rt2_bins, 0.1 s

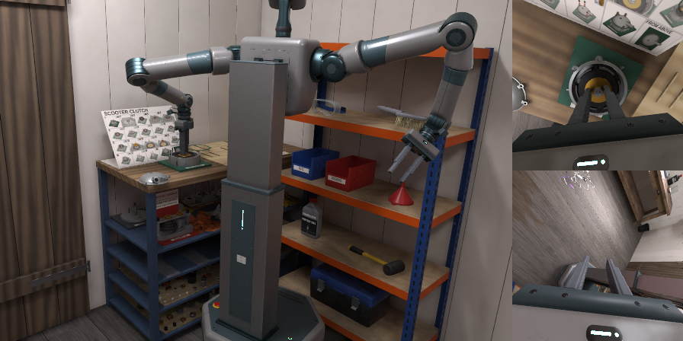R 16 -530 1044, -64 30 -71, -31 74 60, 42. L 72 564 933, 0 0 -100, 94 33 0, 31. Base. Camera -1505 -943 1470, 80 54 -28, 57 -82 4

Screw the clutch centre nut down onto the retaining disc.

0 128 128 128 128 128 128 170 128 128 128 128 127 143 193 128 128 128
